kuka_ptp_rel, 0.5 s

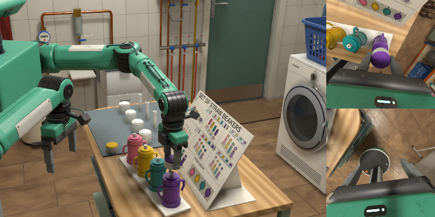R joints 100 68 -81 140 -74 99 -94, 362 -269 269, 0 0 -100, -21 -98 0, 110. L joints 96 -3 -101 60 100 -83 -84, 665 -105 178, 1 0 -100, 56 -83 0, 49. Torso joints 648. Base. Camera 737 -1224 873, -8 91 -41, 99 10 2

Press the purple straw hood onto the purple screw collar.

L: PTP_REL {A1 -2.78, A2 -0.04, A3 -0.75, A4 0.13, A5 -2.12, A6 1.98, A7 0.40}
L: GRIP(39.5)
